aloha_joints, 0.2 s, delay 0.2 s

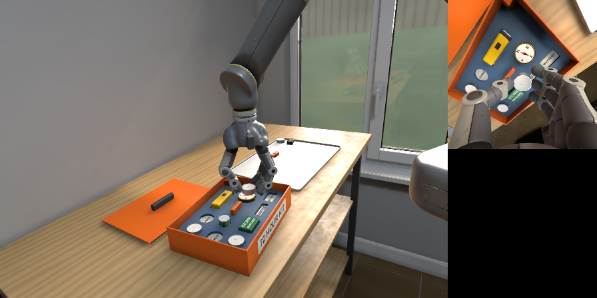R joints -34 34 -1 109 -9 43 127, 497 284 119, 0 1 -100, -30 -95 -1, 35, tips 0 -29 176, 30 26 178, 0 29 178, -30 26 178. Torso joints 860. Base. Camera -116 608 484, 86 -37 -35, -42 -90 -9
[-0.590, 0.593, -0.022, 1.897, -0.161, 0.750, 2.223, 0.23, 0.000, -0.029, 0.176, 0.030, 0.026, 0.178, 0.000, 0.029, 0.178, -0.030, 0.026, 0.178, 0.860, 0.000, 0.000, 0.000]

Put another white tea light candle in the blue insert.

[-0.817, 0.627, -0.073, 1.823, -0.128, 0.795, 2.621, 0.13, 0.000, -0.027, 0.175, 0.030, 0.027, 0.178, 0.000, 0.026, 0.177, -0.030, 0.026, 0.178, 0.861, 0.000, 0.000, 0.000]
